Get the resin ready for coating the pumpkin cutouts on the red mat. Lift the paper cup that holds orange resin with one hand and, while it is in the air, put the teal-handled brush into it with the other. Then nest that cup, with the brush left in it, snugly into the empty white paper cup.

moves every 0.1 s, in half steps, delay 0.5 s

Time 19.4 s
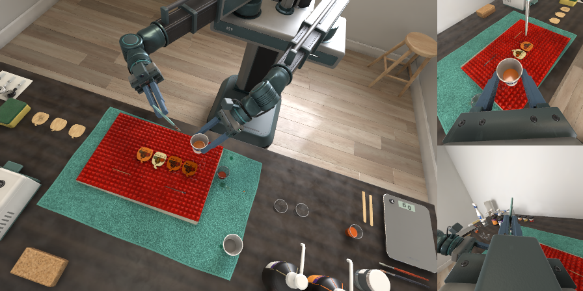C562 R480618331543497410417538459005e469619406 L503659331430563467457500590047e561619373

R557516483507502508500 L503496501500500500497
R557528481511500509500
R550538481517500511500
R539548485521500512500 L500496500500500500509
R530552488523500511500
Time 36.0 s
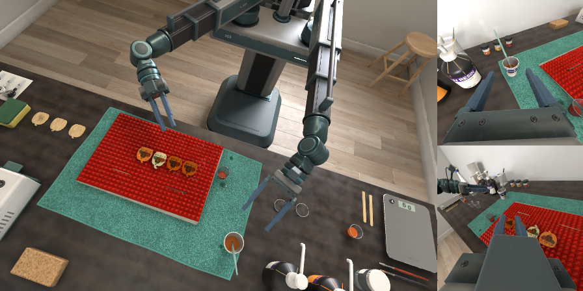C562 R481649340540532414411534471020e472629412 L544658274441547434426500567070e588629340

done
